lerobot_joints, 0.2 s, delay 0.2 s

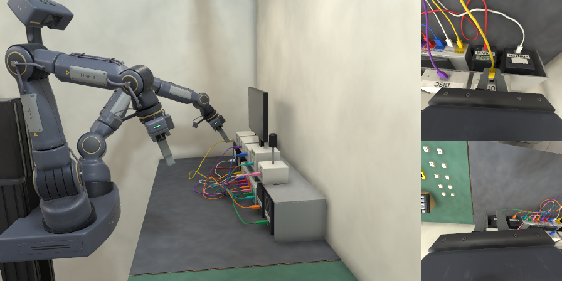R joints -104 17 -122 103 5 65 -34, 397 -307 274, 30 6 -95, -21 98 0, 20. L joints 11 33 -12 71 1 40 -26, 637 417 161, 52 -1 -85, 1 100 0, 14. Torso joints 455. Base. Camera 448 -1214 521, 7 97 -22, 100 -8 -4
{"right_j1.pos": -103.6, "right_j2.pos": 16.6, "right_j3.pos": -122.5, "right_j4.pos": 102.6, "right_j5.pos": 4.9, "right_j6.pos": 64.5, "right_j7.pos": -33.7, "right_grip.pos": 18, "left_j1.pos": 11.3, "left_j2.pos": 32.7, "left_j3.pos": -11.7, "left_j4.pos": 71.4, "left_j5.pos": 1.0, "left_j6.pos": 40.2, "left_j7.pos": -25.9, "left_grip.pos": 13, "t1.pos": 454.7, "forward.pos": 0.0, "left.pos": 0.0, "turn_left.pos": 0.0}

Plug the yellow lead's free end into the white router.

{"right_j1.pos": -103.6, "right_j2.pos": 16.6, "right_j3.pos": -122.5, "right_j4.pos": 102.6, "right_j5.pos": 4.9, "right_j6.pos": 64.6, "right_j7.pos": -33.7, "right_grip.pos": 18, "left_j1.pos": 11.3, "left_j2.pos": 33.0, "left_j3.pos": -11.7, "left_j4.pos": 70.9, "left_j5.pos": 1.0, "left_j6.pos": 40.3, "left_j7.pos": -25.8, "left_grip.pos": 0, "t1.pos": 454.8, "forward.pos": 0.1, "left.pos": 0.0, "turn_left.pos": 0.0}
